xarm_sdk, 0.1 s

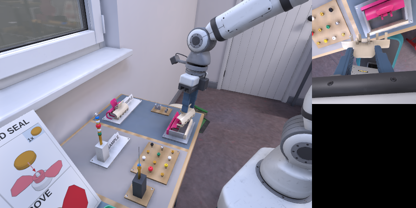R 384 111 160, -2 11 -99, 20 -97 -11, 39. Base. Camera 43 574 517, 63 -57 -53, -66 -75 3
arm.set_servo_cartesian([384.4, 111.1, 160.3, -173.5, -0.2, 11.5])
arm.set_gripper_position(298)
base.move(0.0, 0.0, 0.0)

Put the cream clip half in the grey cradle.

arm.set_servo_cartesian([399.3, 77.1, 145.9, -174.3, 0.8, 21.8])
arm.set_gripper_position(222)
